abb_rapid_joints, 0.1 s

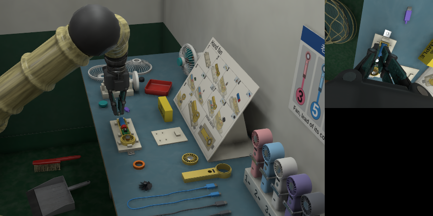R joints 142 35 37 120 -59 -59 -12, 622 -168 88, 0 1 -100, 93 -36 0, 10. Torso joints 473. Base. Camera -120 -1375 929, 53 68 -51, 79 -61 2
MoveAbsJ [141.9,35.5,37.4,120.2,-58.6,-59.2,-12.3], vmax, fine, tool0;
g_MoveTo 9.6;
Set_torso [473.5];
Set_base [0.0,0.0,0.0];

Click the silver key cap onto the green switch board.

MoveAbsJ [143.0,38.6,34.2,121.3,-60.7,-58.9,-13.3], vmax, fine, tool0;
g_MoveTo 0.1;
Set_base [0.1,0.0,0.0];
